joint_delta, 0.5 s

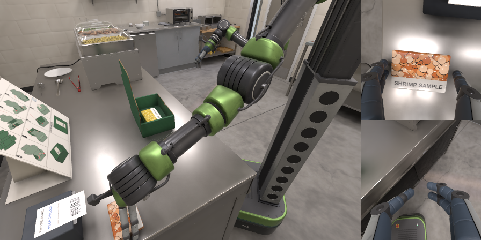R joints 20 -10 124 49 -94 70, 495 -249 171, 59 0 -81, 0 -100 0, 25, tips 0 -22 145, 12 20 146, -12 21 147. L joints 54 40 35 42 -75 66, 507 693 17, 13 17 -98, 72 -69 -2, 126, tips 0 75 146, 12 -74 147, -12 -74 147. Torso joints 780. Base. Camera 272 872 537, 24 -76 -60, -96 -29 -1

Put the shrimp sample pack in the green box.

R499500500500500500501t500501500i500500500m500501500 L500501498500501499471t500483500i500512500m500517500 B500500500
